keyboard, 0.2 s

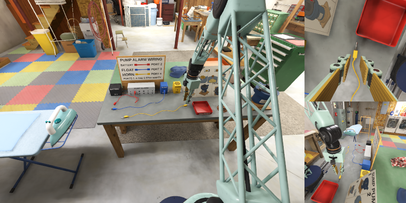R 304 742 791, 0 100 0, 24 0 -97, 30. Camera 825, 0 69 72, 100 0 0

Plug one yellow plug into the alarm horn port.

> f25
